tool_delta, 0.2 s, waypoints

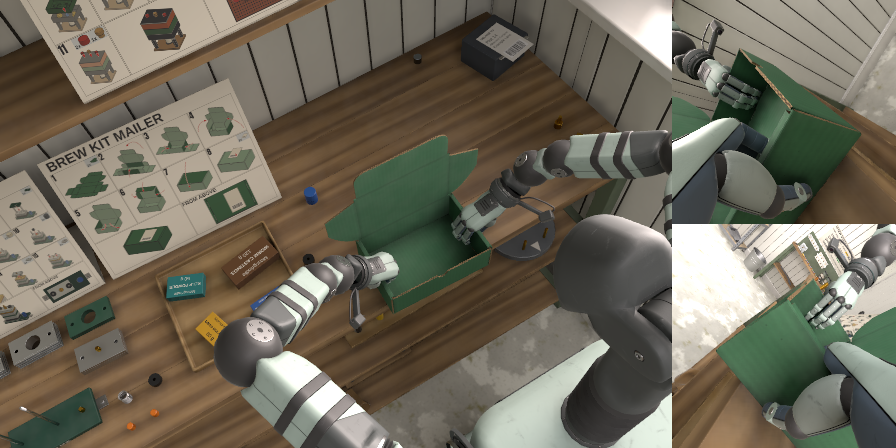R 141 1163 639, -20 98 -2, -88 -18 -45, 7, tips 11 31 104, 18 49 104, 3 51 104, -11 50 102. L -51 1144 539, -10 98 19, -89 0 -45, 8, tips 13 -24 105, 18 -44 106, 3 -45 105, -10 -44 103. Base. Camera 2030, -11 85 51, 99 13 0

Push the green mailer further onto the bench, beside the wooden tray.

R503495511502502501493t502506498i499498499m500500500r500499500 L499501501500500500492t501490497i499506498m500500499r500502499 B500500500
